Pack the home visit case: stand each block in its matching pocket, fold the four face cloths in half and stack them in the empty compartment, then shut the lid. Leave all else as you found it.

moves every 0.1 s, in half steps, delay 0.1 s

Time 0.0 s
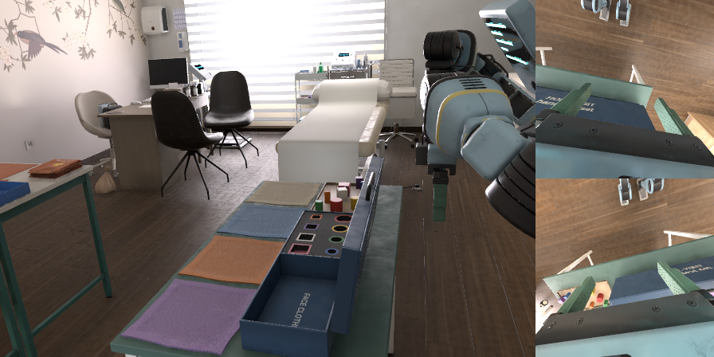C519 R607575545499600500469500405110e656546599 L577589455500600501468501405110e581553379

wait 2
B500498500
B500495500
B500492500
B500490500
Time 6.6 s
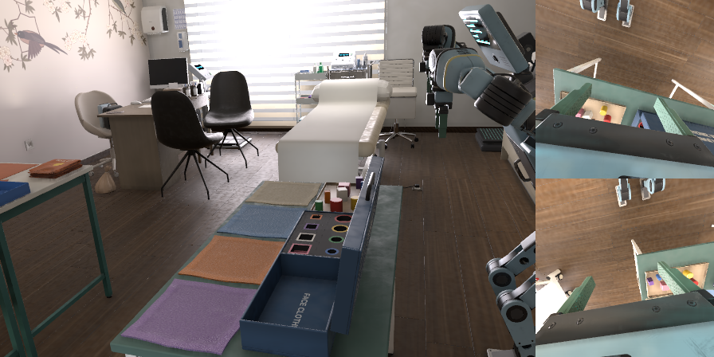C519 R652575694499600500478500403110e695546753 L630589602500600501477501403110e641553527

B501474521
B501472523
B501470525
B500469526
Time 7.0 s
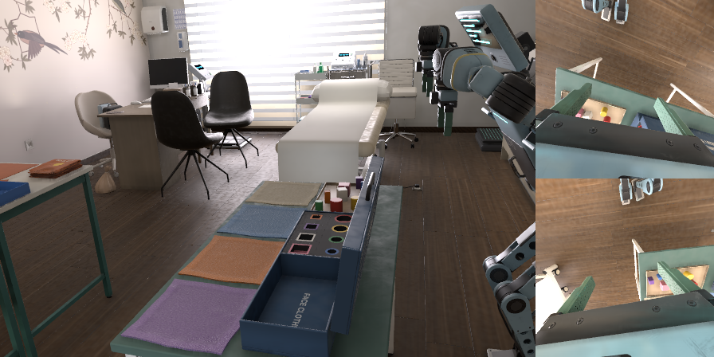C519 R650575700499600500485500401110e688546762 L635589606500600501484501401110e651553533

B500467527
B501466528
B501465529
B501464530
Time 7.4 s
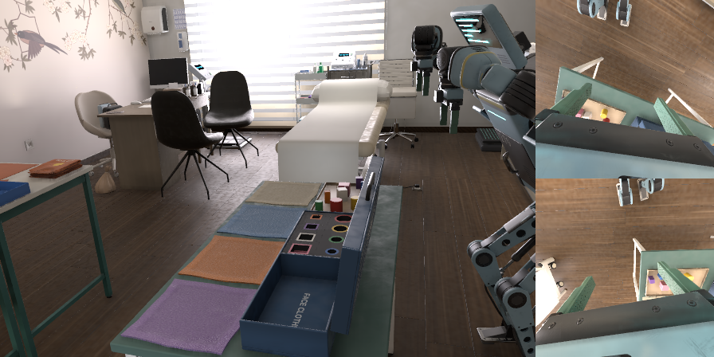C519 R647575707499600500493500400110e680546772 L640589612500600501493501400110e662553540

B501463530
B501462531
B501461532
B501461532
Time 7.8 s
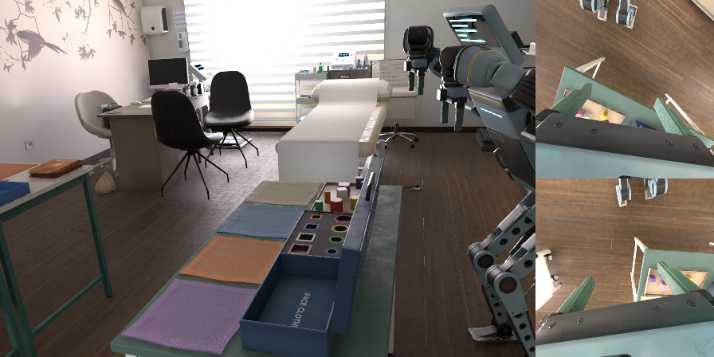C519 R643575714499600500502500400110e672546780 L644589619499600501501501400110e671553547

B502461532
B502460532
B501461532
B501461533
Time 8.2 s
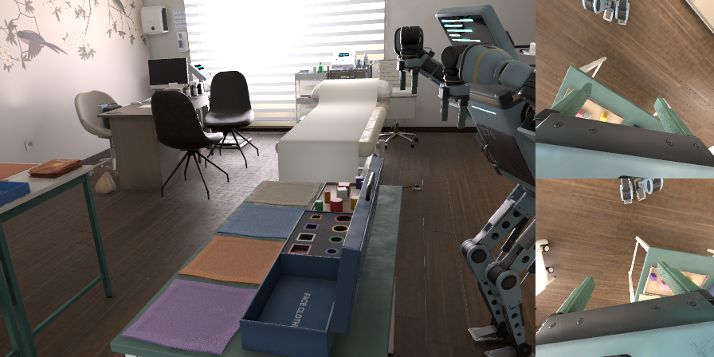C519 R637575722500600500513500401110e657546792 L649589628499600501512501401110e685553562

B501461532
B501461531
B501462531
B501463531
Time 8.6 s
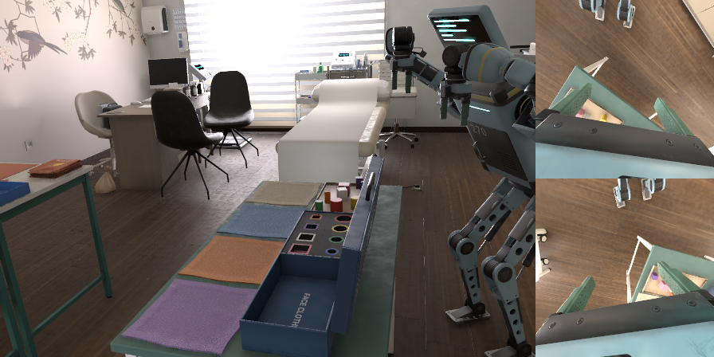C519 R631575729500600500522500403110e644546800 L652589636499600501522501402110e694553574

B501465529
B501466528
B501467528
B501468527
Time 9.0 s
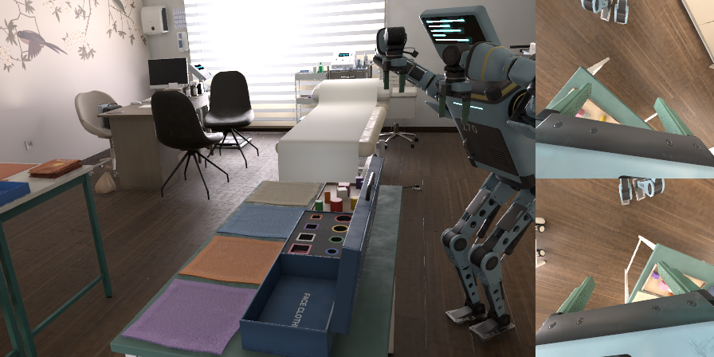C519 R625575734500600500531500405110e632546807 L655589644499600501531501405110e702553585

B500469525
B500471523
B501473522
B501475520
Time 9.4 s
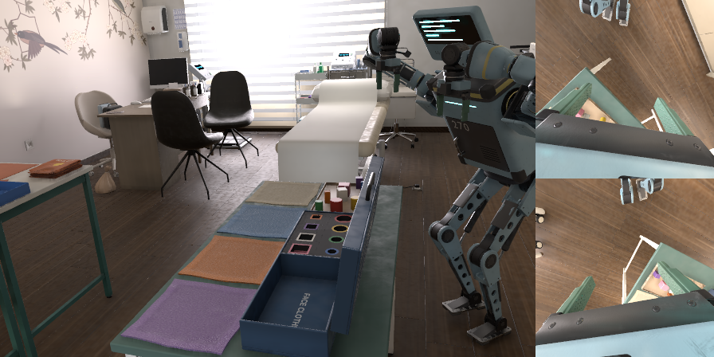C519 R621575738500600500537500407110e624546810 L656589650499600500537501407110e707553593

B500477519
B500479518
B500481516
B500483513
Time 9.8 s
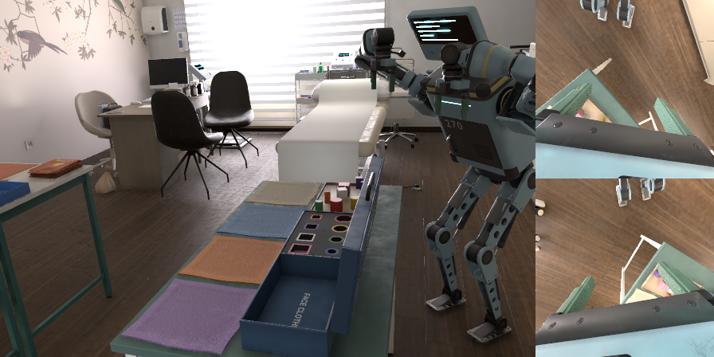C519 R616575742500600500543500410110e613546814 L657589656499600500542501409110e712553604

B500486511
B500488510
B500490508
B500493506
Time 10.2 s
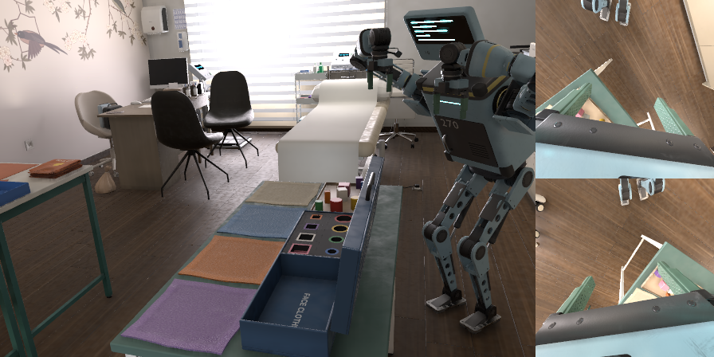C519 R614575743500600500546500411110e609546816 L657589659499600500545501411110e713553608

B500496504
B500498502
hold
hold
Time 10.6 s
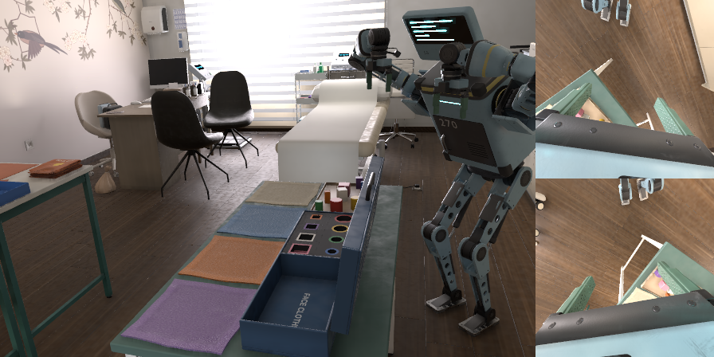C519 R613575743500600500547500411110e608546816 L657589659499600500546501411110e714553609

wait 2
B500498501
B500497502
B500496503
B500495504
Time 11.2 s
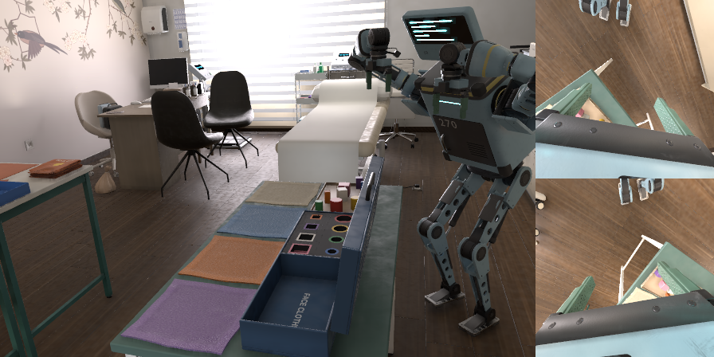C519 R613575744500600500547500412110e607546816 L657589660499600500546501411110e714553610

B500493505
B500492506
B500491507
B500490508
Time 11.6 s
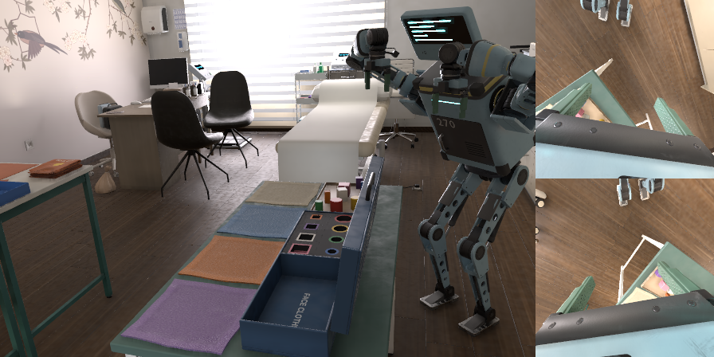C519 R611575745500600500549500413110e604546817 L657589662499600500548501412110e715553613

B500489509
B500488509
B500486510
B500485511
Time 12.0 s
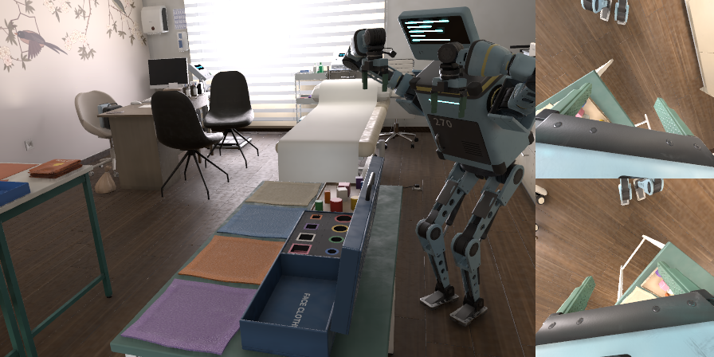C519 R609575746500600500551500414110e601546818 L657589664499600500550501413110e716553616

B500484513
B501483513
B501481514
B500480515
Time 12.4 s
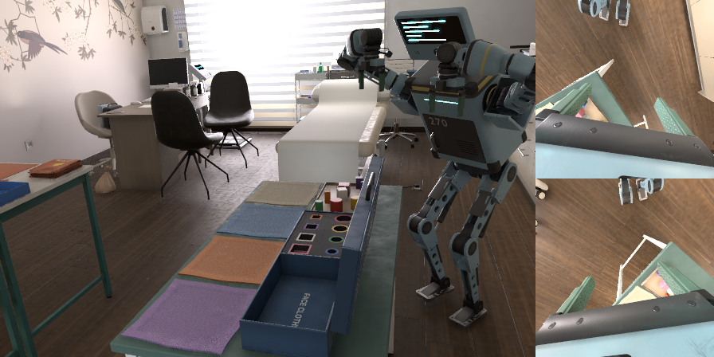C519 R605575748500600500555500416110e593546820 L657589669499600500554501416110e718553624

B500479516
B500478516
B500477517
B501477518
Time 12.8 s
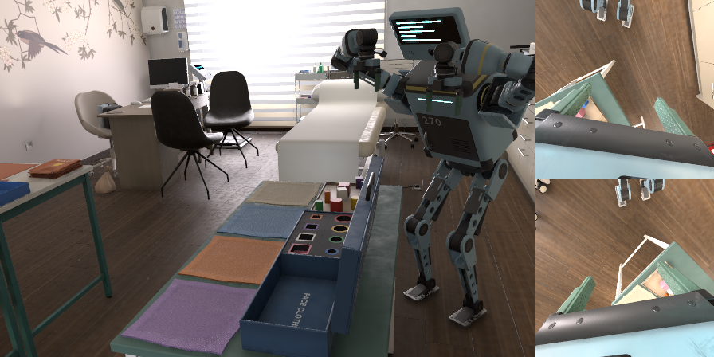C519 R601575751500600500559500419110e585546822 L656589674499600500558501419110e719553633

B501476519
B500474520
B500473520
B501472521
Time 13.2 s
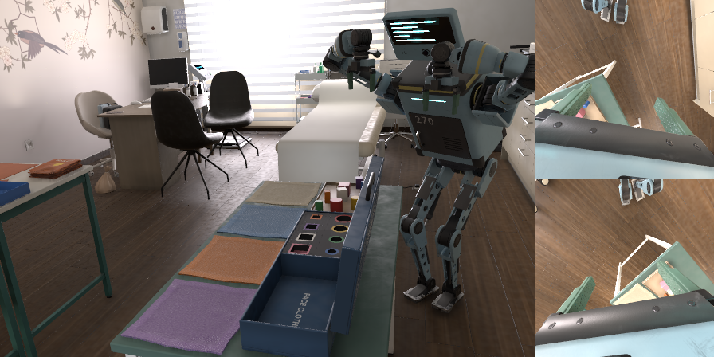C519 R596575753500600500563500422110e578546823 L655589679499600500562501422110e721553640

B501471522
B501471522
B500470523
B500469524
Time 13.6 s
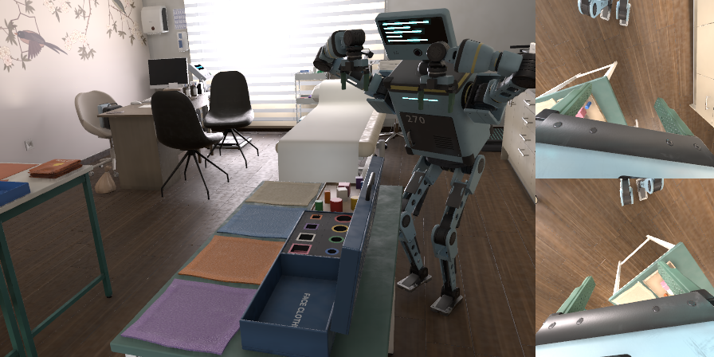C519 R589575756500600500568500427110e567546824 L654589686499600500568501426110e721553651

B501468524
B501467524
B501466525
B501466526
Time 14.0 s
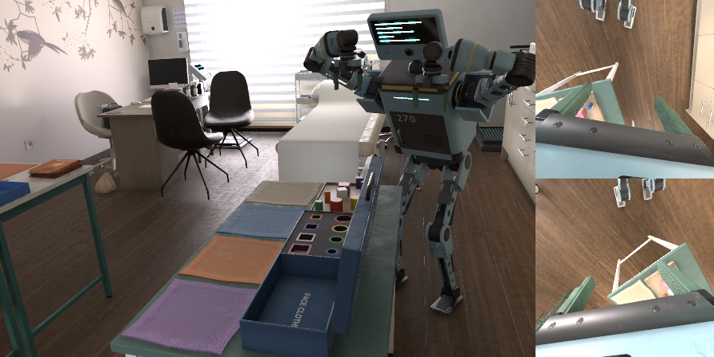C519 R581575759500600500574500433110e551546825 L651589695499600500574501432110e721553668

B501465527
B501465527
B501464527
B501463528
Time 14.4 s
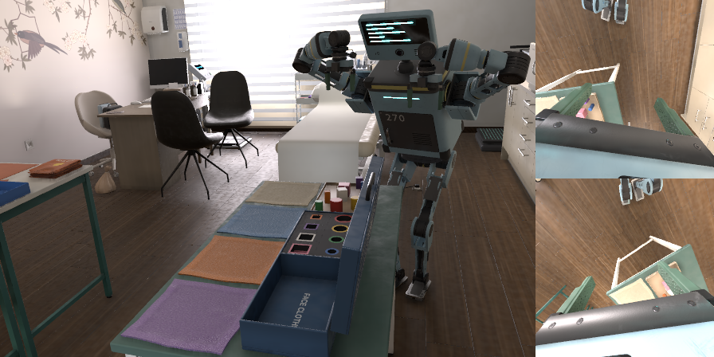C519 R573575761500600499579500439110e537546824 L648589703499600500579501439110e720553681

B501463529
B501462529
B501462528
B501462529
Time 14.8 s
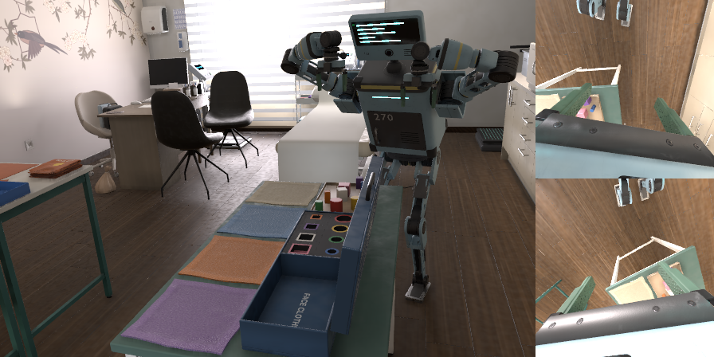C519 R564575762500600499584500446110e523546822 L644589711499600500584501446110e718553696

B501461530
B501461530
B501460530
B501460530
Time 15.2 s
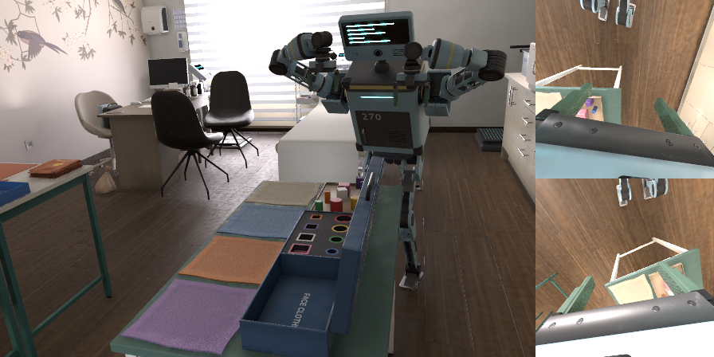C519 R554575763500600499589500455110e508546819 L639589719499600500589501454110e714553711

B501460530
B501460530
B501459531
B501460531
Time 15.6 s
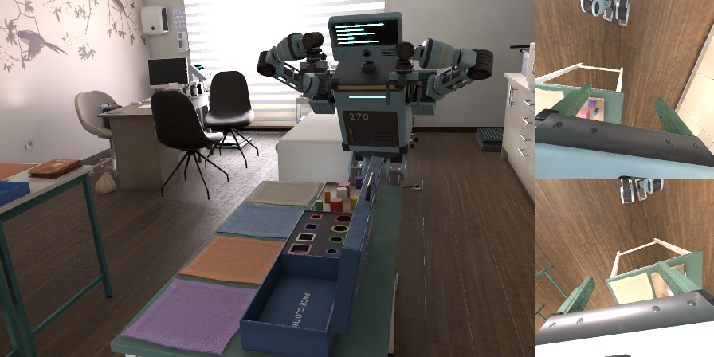C519 R544575762500600499593500463110e493546814 L632589727499600500593501463110e708553726

B501459531
B501459531
B501459531
B501459531
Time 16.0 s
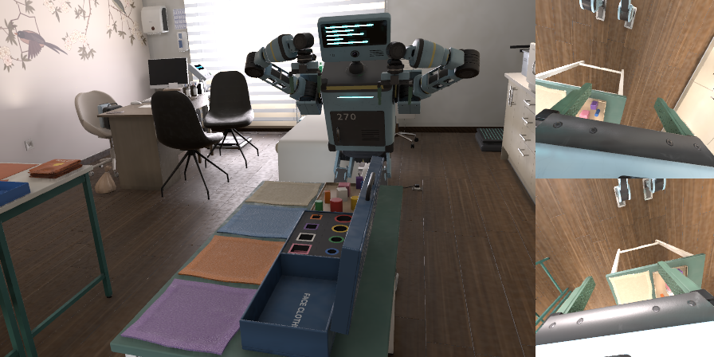C519 R535575761500600499596500472110e478546807 L626589734499600500596501472110e701553741

B501459531
B501460530
B501460530
B501460531
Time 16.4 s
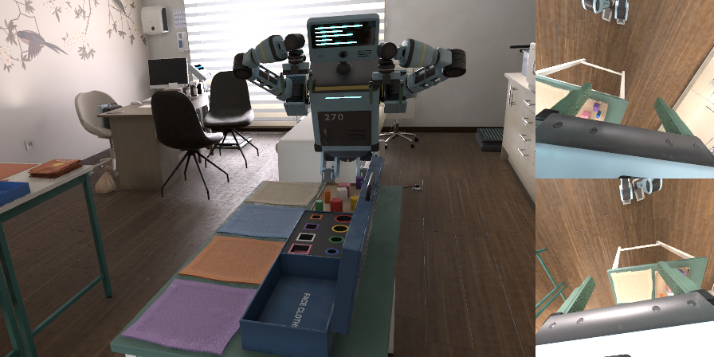C519 R525575759500600499598500481110e465546800 L618589741499600500598501481110e692553755

B501460531
B501460530
B501461529
B501461529
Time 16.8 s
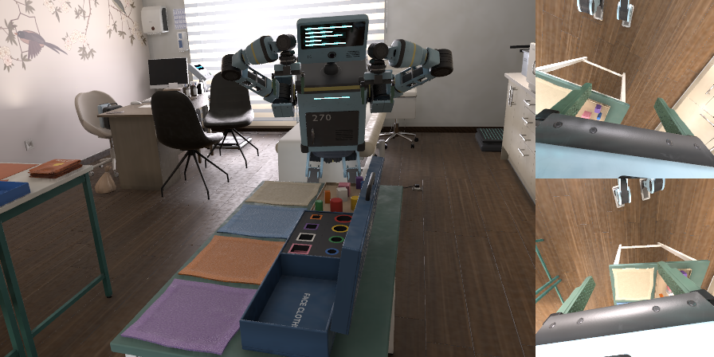C519 R516575756500600499600500491110e452546791 L610589747499600500600501490110e683553767

B502461529
B502462529
B501462529
B500463528
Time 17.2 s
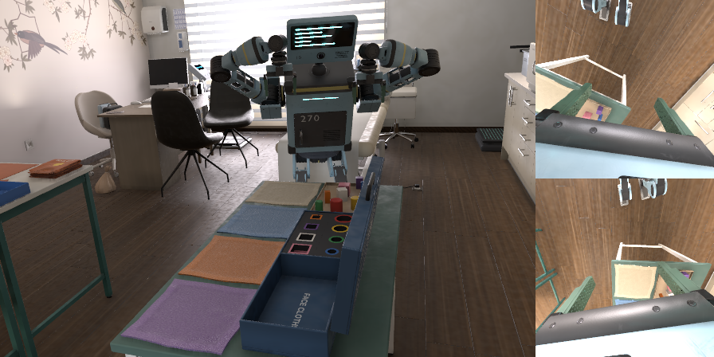C519 R507575752500600500600500500110e441546781 L602589751499600500600501499110e673553778

B501464528
B501464528
B501464527
B501465526
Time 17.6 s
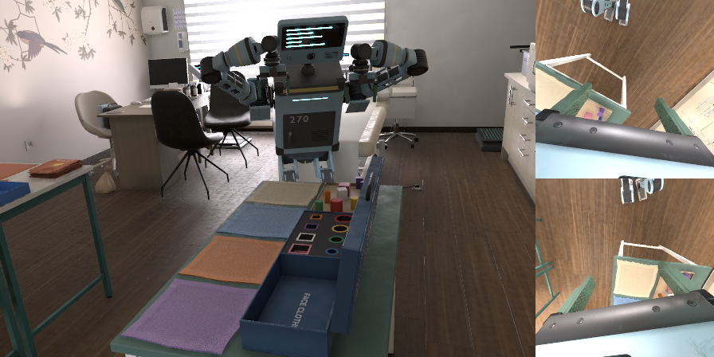C519 R501575748500600500600500507110e433546773 L595589755499600499600501507110e665553786

B501466526
B501467526
B500467525
B500468524
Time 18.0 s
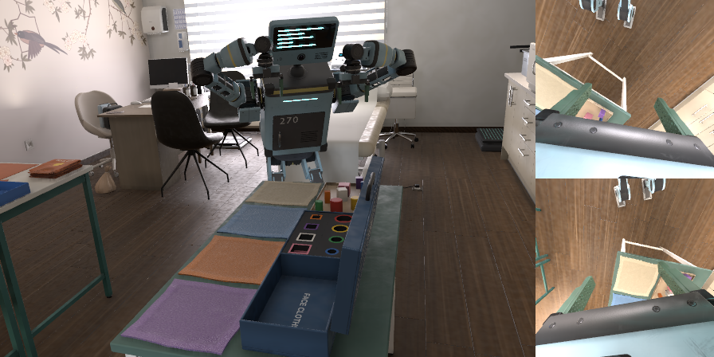C519 R493575743500600500599500516110e423546761 L587589758499600499599501516110e652553796

B501469523
B501469523
B501470522
B500471522
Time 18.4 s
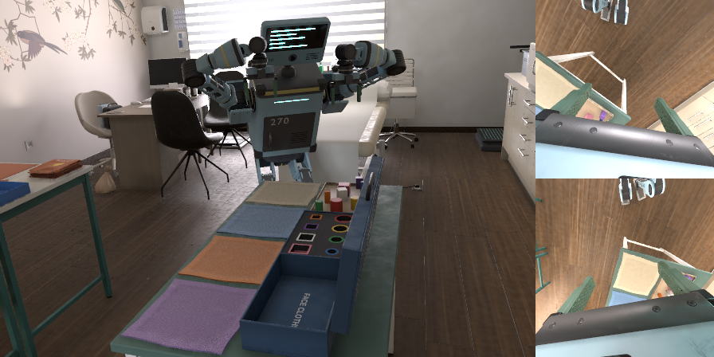C519 R487575739500600500597500523110e415546751 L579589760499600499597501523110e642553803

B500472521
B501474520
B501475519
B500475519
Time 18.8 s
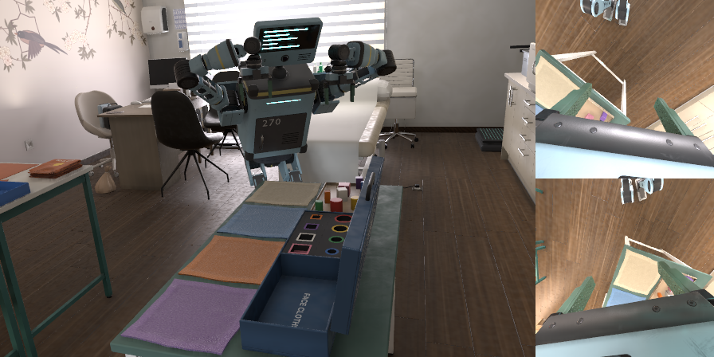C519 R482575734500600500596500529110e410546742 L573589762499600499596501529110e633553808

B500476518
B500477517
B501479517
B501480516
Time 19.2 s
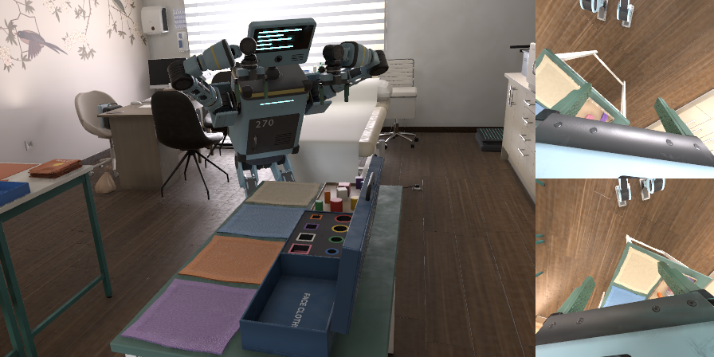C519 R478575731500600500594500534110e406546734 L567589763500600499594501534110e624553813

B500481515
B500481514
B500482513
B500484512
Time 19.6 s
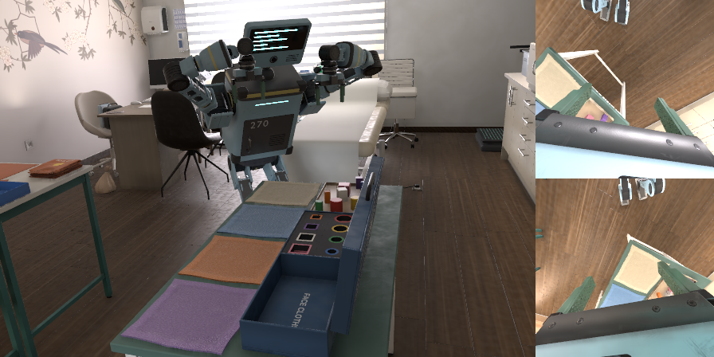C519 R475575727500600500592500539110e403546728 L563589763500600499593501538110e618553815

B500485511
B500487510
B500488510
B500489509
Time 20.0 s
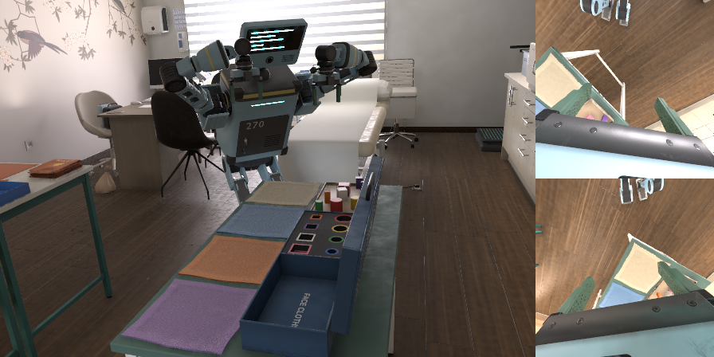C519 R473575725500600500591500541110e401546724 L560589764500600499591501541110e614553817

B500489507
B500491506
B500492506
B500494505
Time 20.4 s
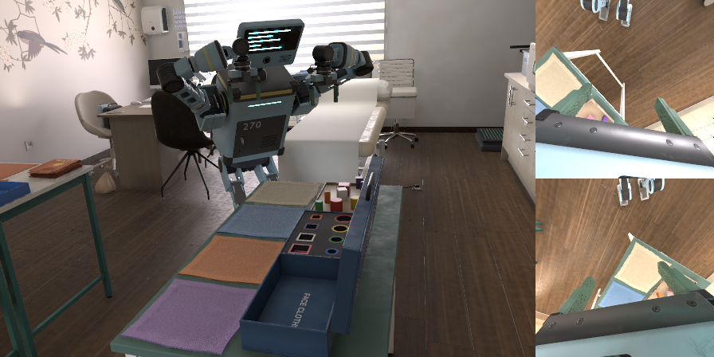C519 R472575723501600500590500543110e399546720 L557589764500600499590501543110e610553818

B500495504
B500496503
hold
B500499501
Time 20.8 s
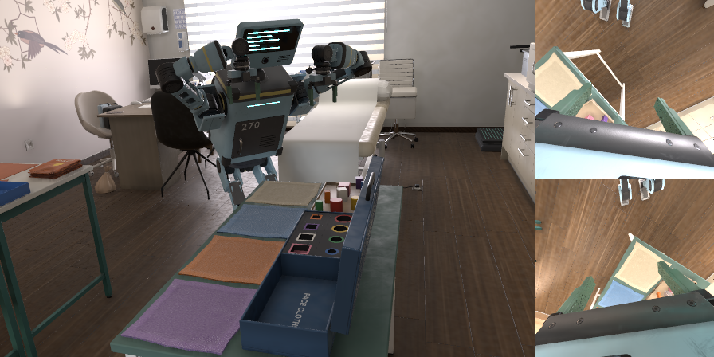C519 R471575722500600500590500544110e399546718 L556589764500600499590501544110e608553819

hold
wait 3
B500499501
B500496504
B500493506
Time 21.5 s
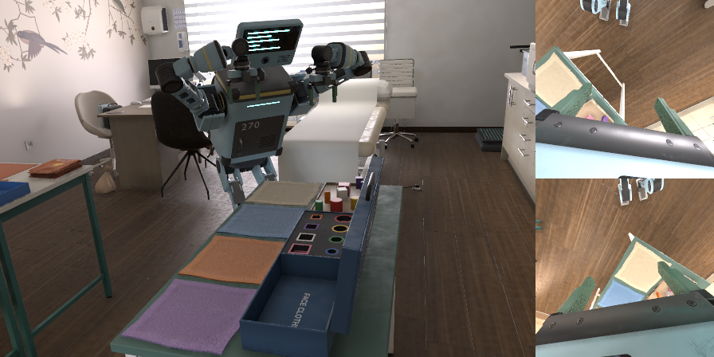C519 R471575722500600500590500545110e399546718 L556589764499600499590501544110e607553820

B500491508
B500488511
B500486514
B500483516
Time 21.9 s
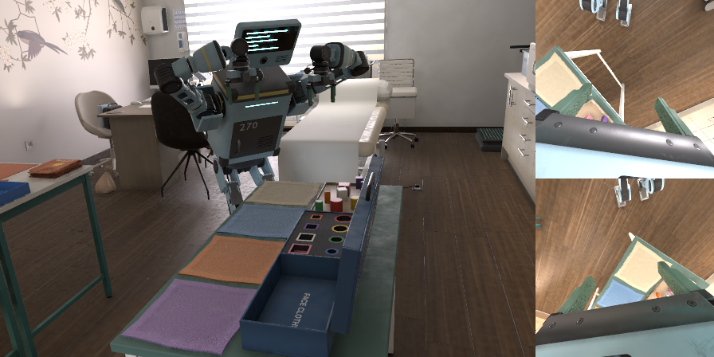C519 R470575720500600500588500547110e398546713 L554589765499600499588501547110e603553822

B500481517
B501478520
B501476522
B501475524
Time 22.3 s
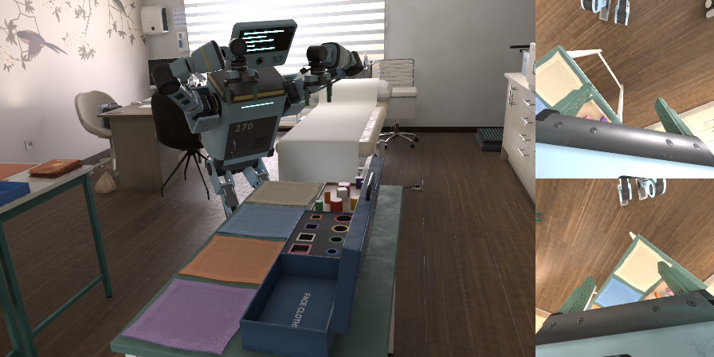C519 R469575716500600500585500552110e397546704 L550589765500600499586501552110e595553826

B500473526
B500470528
B501469529
B501467530
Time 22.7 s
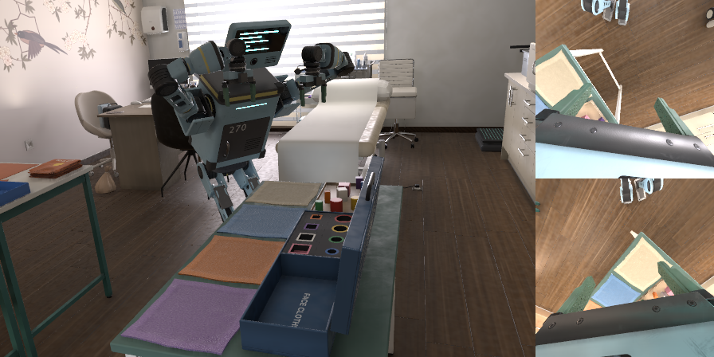C519 R467575711500600500581500559110e396546693 L544589766500600499581501559110e583553830

B501466531
B501465533
B501464534
B501462535
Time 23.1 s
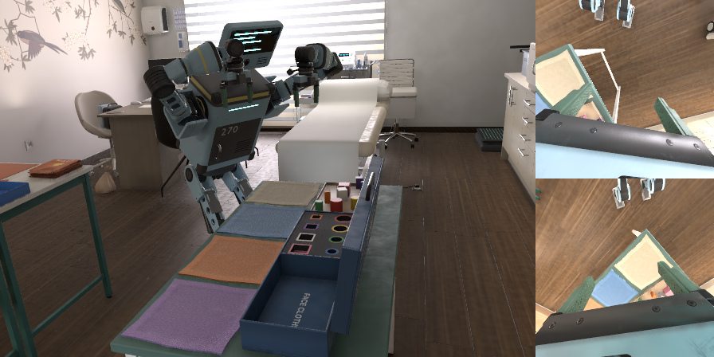C519 R466575704500600500575500566110e396546682 L537589766500600499576501565110e573553833

B502461536
B502461536
B501462536
B501462536
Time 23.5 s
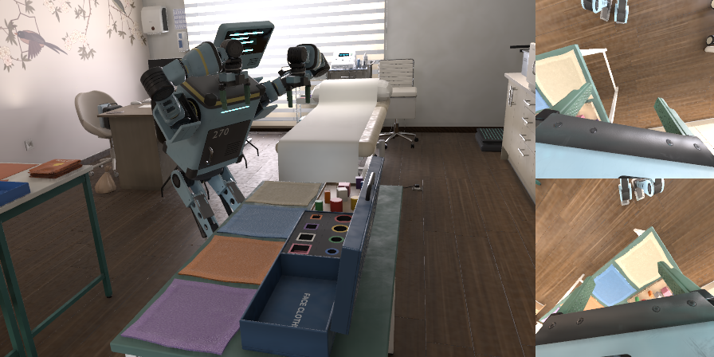C519 R465575696501600500568500574110e398546666 L529589765500600499568501573110e557553836

B501461536
B501461536
B501461536
B502462536
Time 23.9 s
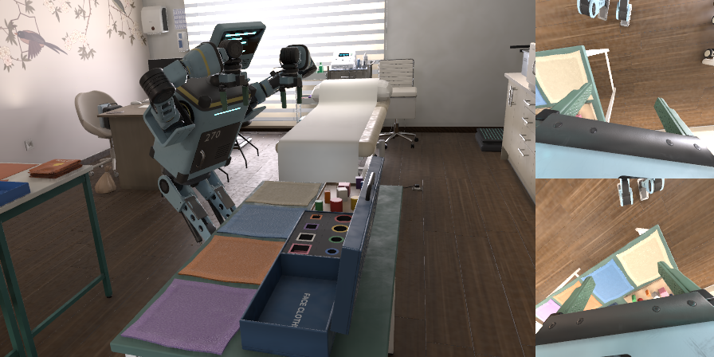C519 R464575687501600500558500582110e403546647 L520589764500600499558501581110e536553837

B502463535
B501464534
B501464533
B501466531
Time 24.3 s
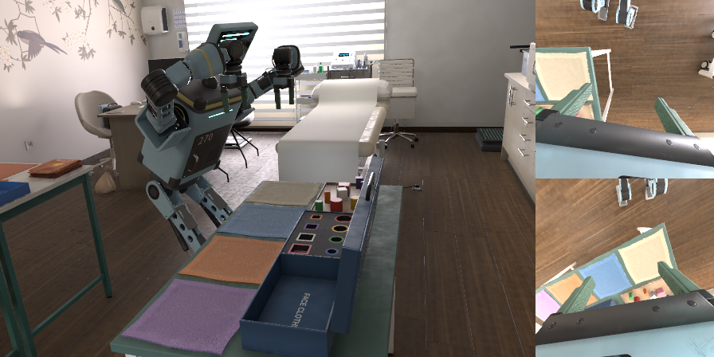C519 R466575679500600500549500587110e409546633 L512589762500600499549501587110e521553836

B501468530
B501469529
B500470528
B500472526
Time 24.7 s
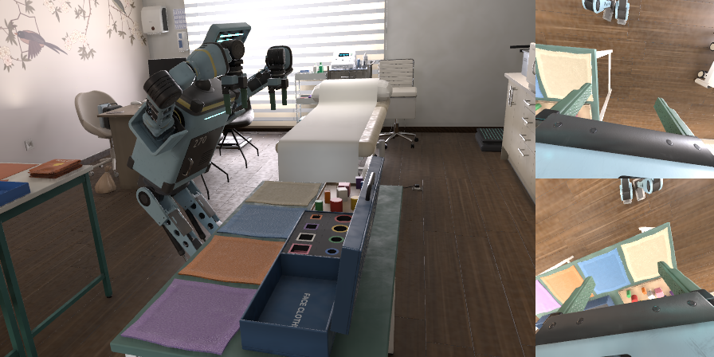C519 R467575672501600500540500591110e415546622 L506589759500600499541501591110e508553834

B501474524
B501477522
B500479520
B500481517
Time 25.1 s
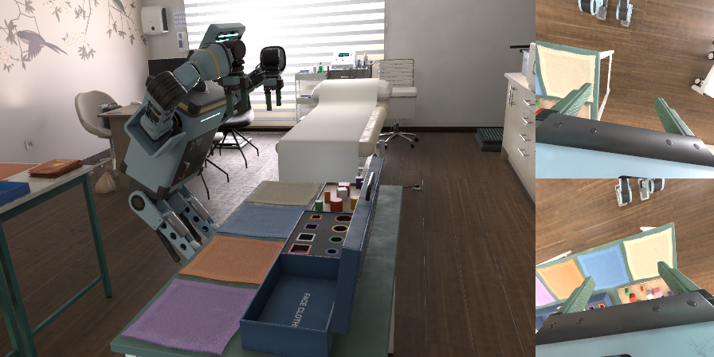C519 R469575668501600500534500594110e419546615 L501589757500600499535501594110e500553832

B500483515
B500486513
B500489511
B500491509
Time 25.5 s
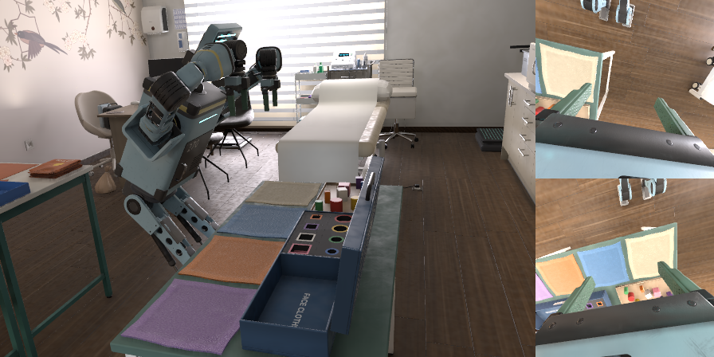C519 R470575664501600500529500596110e423546608 L498589754500600499530501595110e492553830

B500494506
B500496503
hold
B501498500
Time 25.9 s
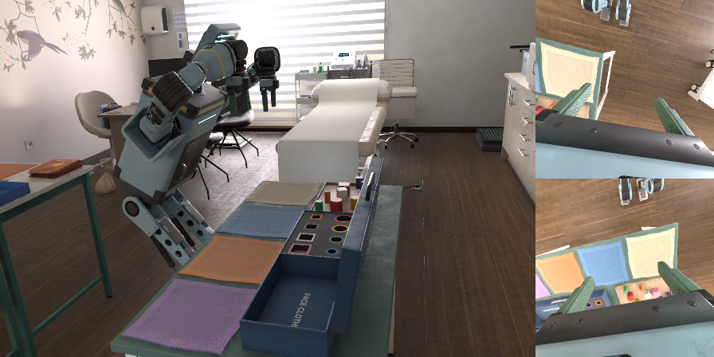C519 R470575663501600500528500596110e424546607 L497589754500600499528501596110e491553829

B502496500
B502494500
B503491500
B504489500
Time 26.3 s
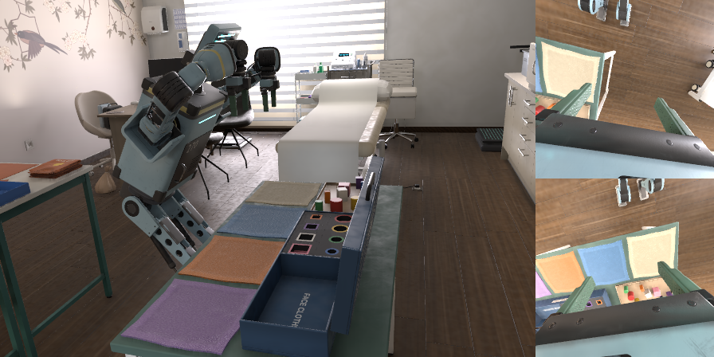C519 R470575661501600500528500596110e424546604 L497589752500600499528501596110e491553826

B504487500
B505484500
B506482500
B507480500
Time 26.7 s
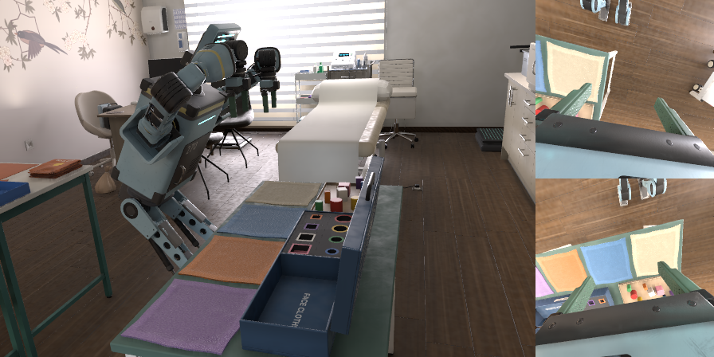C519 R471575654501600500528500596110e424546597 L497589745500600499528501596110e491553819

B507478500
B508476500
B508474500
B509473500
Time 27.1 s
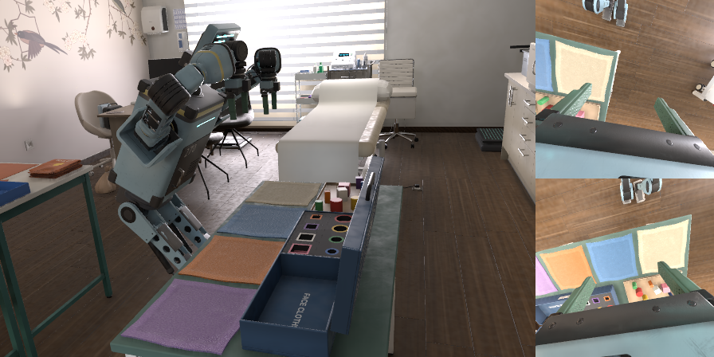C519 R471575645501600500528500596110e425546589 L498589736500600499528501596110e491553811

B510471500
B510469500
B511468500
B511467500
